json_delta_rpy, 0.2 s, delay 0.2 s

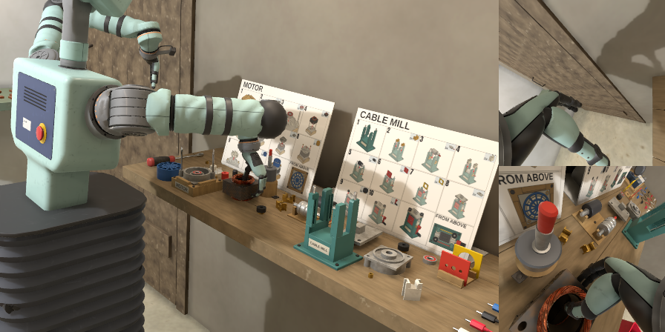R 490 -167 42, -1 39 -92, 2 -92 -39, 38, tips 13 14 104, 18 65 106, 3 65 105. L 484 350 262, 0 0 -100, -56 -83 0, 81, tips 13 10 103, 18 -89 104, 3 -90 105. Base. Camera -538 -1286 612, 64 70 -32, 75 -66 6

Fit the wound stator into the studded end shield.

{"right": {"grip": 0.41, "thumb": {"thumb_x": 0.1, "thumb_y": 3.4, "thumb_z": 0.0}, "index": {"index_x": 0.0, "index_y": -5.0, "index_z": -1.0}, "middle": {"middle_x": 0.0, "middle_y": -3.9, "middle_z": -0.1}}}
